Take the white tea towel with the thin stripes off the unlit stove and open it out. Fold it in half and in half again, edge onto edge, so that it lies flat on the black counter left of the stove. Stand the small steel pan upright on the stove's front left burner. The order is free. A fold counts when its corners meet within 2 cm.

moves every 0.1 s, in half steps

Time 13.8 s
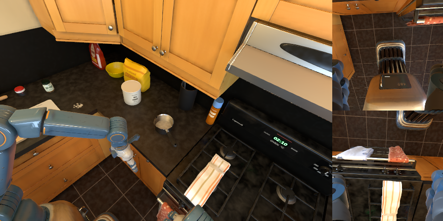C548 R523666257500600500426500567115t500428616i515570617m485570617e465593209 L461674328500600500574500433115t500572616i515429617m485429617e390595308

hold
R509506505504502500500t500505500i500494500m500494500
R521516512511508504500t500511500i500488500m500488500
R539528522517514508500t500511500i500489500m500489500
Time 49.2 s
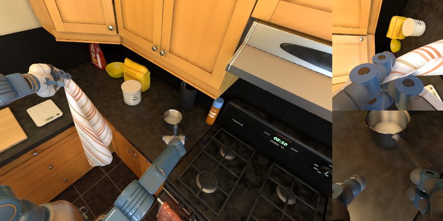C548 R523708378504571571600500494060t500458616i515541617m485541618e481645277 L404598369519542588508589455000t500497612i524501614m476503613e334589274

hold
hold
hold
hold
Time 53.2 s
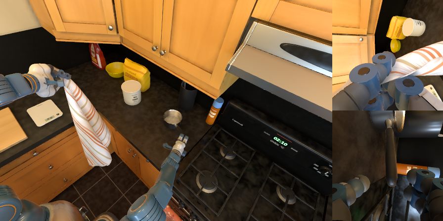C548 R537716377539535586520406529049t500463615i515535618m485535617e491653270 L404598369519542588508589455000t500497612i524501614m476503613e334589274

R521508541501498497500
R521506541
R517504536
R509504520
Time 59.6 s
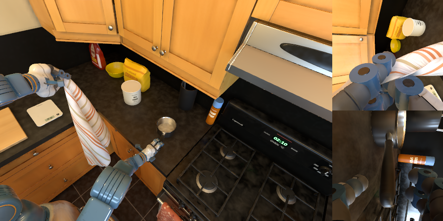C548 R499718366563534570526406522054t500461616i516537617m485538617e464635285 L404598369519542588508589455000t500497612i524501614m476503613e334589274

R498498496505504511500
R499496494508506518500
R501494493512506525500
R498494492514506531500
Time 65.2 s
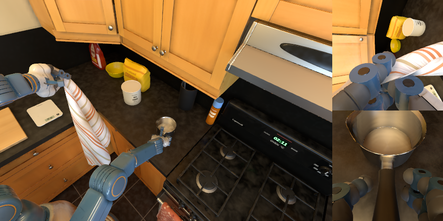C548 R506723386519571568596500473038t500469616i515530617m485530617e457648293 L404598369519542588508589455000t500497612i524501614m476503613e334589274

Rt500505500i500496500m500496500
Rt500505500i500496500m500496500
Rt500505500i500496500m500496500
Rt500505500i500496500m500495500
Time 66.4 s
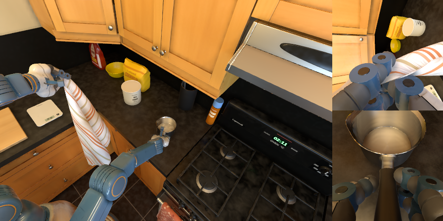C548 R506723386519571568596500473018t500476616i515517618m485516618e457648293 L404598369519542588508589455000t500497612i524501614m476503613e334589274

Rm500493503
Rm500492501
Rm500492498
Rt500505498i500497499m500493496
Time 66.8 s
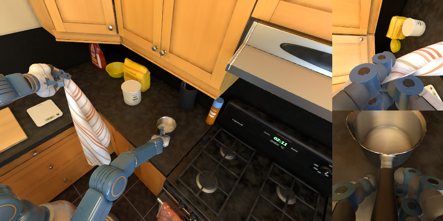C548 R506723386519571568596500473016t500475616i515518617m484511621e457648293 L404598369519542588508589455000t500497612i524501614m476503613e334589274

Rt500513493i500491495m501488492
Rt500520488i500485492m501484489
Rt500520487i500486492m501485489
Rt500519488m502488492
hold
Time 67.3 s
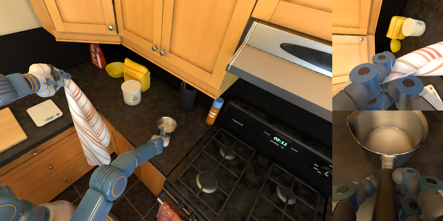C548 R506723386519571568596500473010t500479615i516516616m483506617e457648293 L404598369519542588508589455000t500497612i524501614m476503613e334589274

R501488497m503490494
R502470495i499486491
R504452494t500519487i499485490m503488492
R503440492t500521485i500482488m504486490
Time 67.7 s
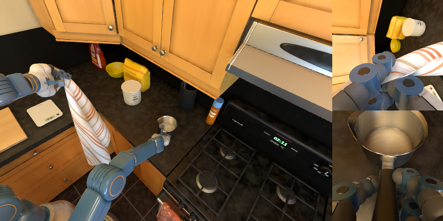C548 R507717385519572567596500473010t500479615i515516616m483507617e456644292 L404598369519542588508589455000t500497612i524501614m476503613e334589274

R504434489t500523483i500481486m504484489e489458490
R504436489t500524481i500480485m504484488e490462492
R505444491i500479485m504484489e491468491
R504456494
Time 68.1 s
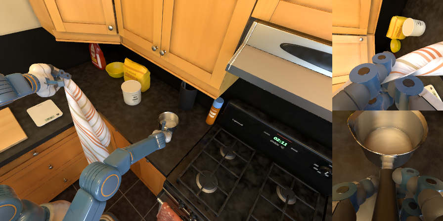C548 R508704383519572567596500473009t500479615i515516616m483506617e454636290 L404598369519542588508589455000t500497612i524501614m476503613e334589274

R503472497
R502484499
hold
R498498501504500500500i499479484m505485490
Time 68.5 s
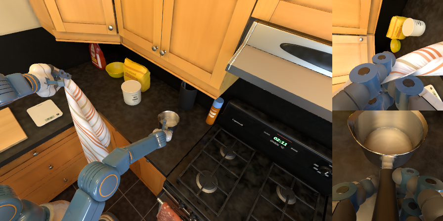C548 R508702382519571567596500473009t500479615i515516616m483506617e453634289 L404598369519543588508589455000t500497612i524501614m476503613e334589274

hold
R501496497
hold
hold
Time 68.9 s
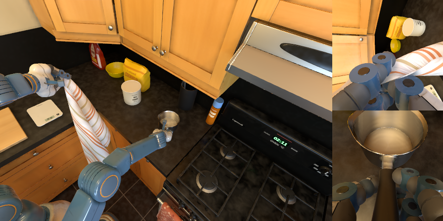C548 R508702382519571568596500473009t500479615i515516616m483507618e454634289 L404598369519542588508589455000t500497612i524501614m476503613e334589274

R513496481504496498500 L511492491500504500500
R531494457504494498500 L525484482499510503500
R551492435502494499500i499478483m505486491 L532482479499512503500
R561492421502492499500 L532482479499512503500
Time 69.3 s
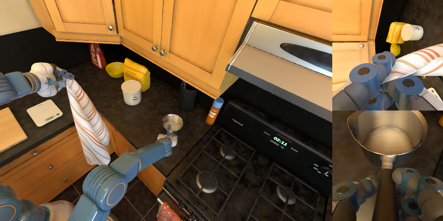C548 R516702372516571569597500477009t500479615i515515616m483507618e460629284 L410595366525543587504589454000t500497612i524501614m476503613e334589276

R565492417502492499500e553472453 L531482481499512503500
R565492417503490501500e548480456 L529482482499512503500
R564492415503490501500e551484452 L528482480499512503500
R566492414502492499500e552488450 L530482479499510503500
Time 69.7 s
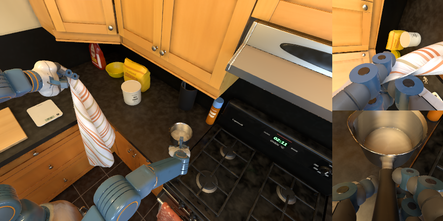C548 R531700353511570570599500484009t500479615i515515616m483507618e472624273 L417591362532545584497589454000t500497612i524501614m476503613e335589279

R564494415502492499500i499478482m506486491e549494453 L530482479499510503500
R564496415502492499500e548500456 L531482481498512501500
R564500415502492499500e546506457 L529482482498512501500
R564502415502492499500e545512459 L529484482499512503500
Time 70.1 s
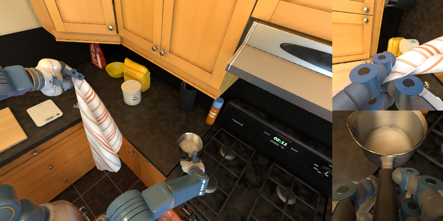C548 R545701335507571571600500490010t500479615i516515616m484507618e482624264 L424587359538546580492588453000t500497612i524501614m476503613e338588282

R564504415503494501500e546518461 L531482481501512502500
R564506415503494501500e546522461 L531480481501512502500
R564508415502494499500e546528461 L528482480499510503500
R564508415502494499500e543534460 L528482480499510503500
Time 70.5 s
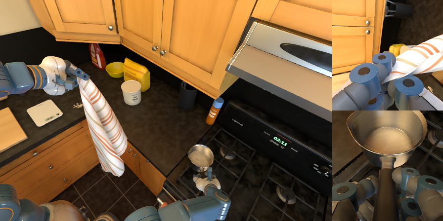C548 R560703316503571571600500495010t500479615i516515616m484507618e492629255 L431584354544547577486588454000t500497612i524501614m476503613e340588286

R563508418e544540462 L529484482499512503500
R559508422503496501500i498478481m507486491e542544461 L529482482499512503500
R546512437502494499500e537544465 L531482481499512503500
R533518456502496499500e528540474 L529482482498512501500
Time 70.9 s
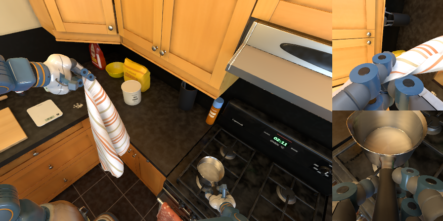C548 R572706301501571571600500499010t500479615i516515616m484507619e500638248 L438580351549549572480587454000t500497612i524502614m476503613e344588290

R518526476e519532485 L527482483498510501500
R508532488 L522486485499508503500
R502532495 L511492491501506502500
R501528497
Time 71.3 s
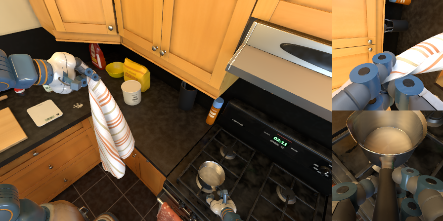C548 R574713298500571571600500500010t500479615i516515616m484507619e503644246 L442578348552550569476586455000t500497612i524502614m476503613e348587293

R499514498 L497498499
Ri497477480m507487491 L497498499
hold
hold
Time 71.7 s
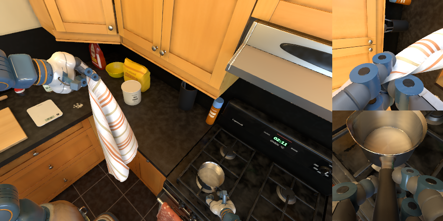C548 R574715298501571571600500499009t500479615i516515616m484507618e504646246 L442578348553550569476586455000t500497612i524502614m476503613e348587293

Rm507489493
hold
L497498497
hold
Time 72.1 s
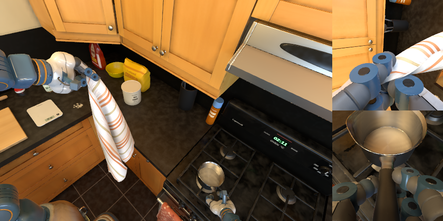C548 R574715298501571571600500499010t500479615i516515616m484507618e504646246 L442578348553550569476586455000t500497612i524502614m476503613e348587293

hold
L497500499
hold
hold
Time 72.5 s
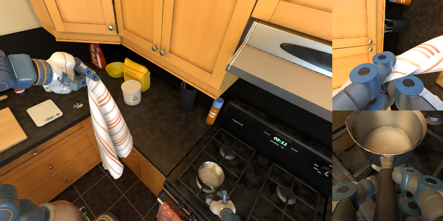C548 R574715298501571571600500499010t500479615i516515616m484507618e504646246 L442578348553550569476586455000t500497612i524502614m476503613e348587293

hold
hold
Ri496476479m508489493
hold
